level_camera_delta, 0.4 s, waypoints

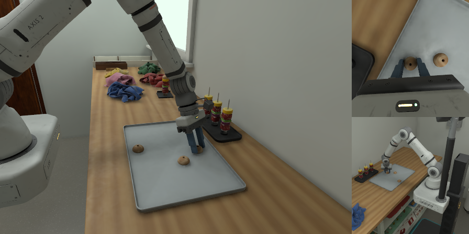R 94 391 606, 29 93 -25, -63 -1 -77, 36. Base. Camera 412, 2 42 91, 100 -4 0

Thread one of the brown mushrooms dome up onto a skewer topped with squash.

R500494500500499500496 B500500500
